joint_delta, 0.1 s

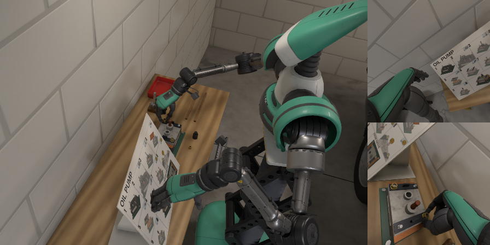R joints 28 46 -41 109 46 -60 10, 471 -148 87, 0 0 -100, 84 55 0, 5, tips 15 32 123, 16 60 124, 7 44 70, -10 40 63, -21 40 57. L joints 2 57 41 118 66 -101 4, 372 465 343, 0 0 -100, -100 0 0, 96, tips 15 12 123, 21 -106 124, 4 -106 125, -13 -107 122, -28 -104 102. Torso joints 370. Base. Camera 390 1023 1132, 0 -74 -67, -99 -9 11

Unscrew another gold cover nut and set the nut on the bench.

R492495502511457488555495t501516495i503486495m500500499r500501499l500501499 L500501498500500501501500 B500500500
